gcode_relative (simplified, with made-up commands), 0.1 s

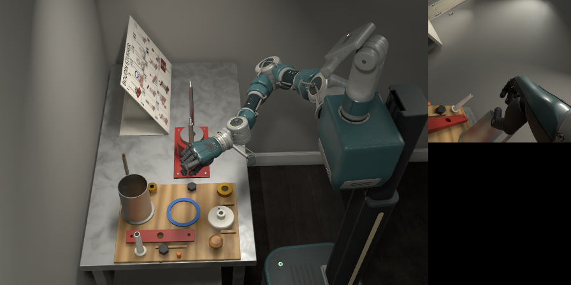R 507 -55 225, 72 26 -65, 46 51 72, 13, tips 17 27 106, 17 66 108, 6 44 74, -10 40 66, -21 39 60. Base. Camera 518 886 1428, -7 -66 -75, -99 11 0

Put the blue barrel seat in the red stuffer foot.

G91 G1 X-2.2 Y-0.2 Z-22.3 A0.6 B6.6 C-2.5 S12.7
